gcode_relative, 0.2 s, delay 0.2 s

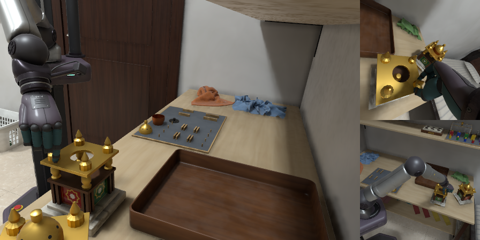R 693 -59 169, 0 0 -100, 100 0 0, 10, tips 15 29 124, 16 64 126, 6 45 69, -10 41 62, -22 41 56. Camera 1263 -113 472, -77 52 -37, 53 84 8

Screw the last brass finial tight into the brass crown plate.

G91 G1 X0.0 Y0.0 Z0.0 A0.0 B0.0 C0.0 S16.2
M100 (thumb) -0.1 -2.5 0.5
M100 (index) -0.5 2.8 0.5
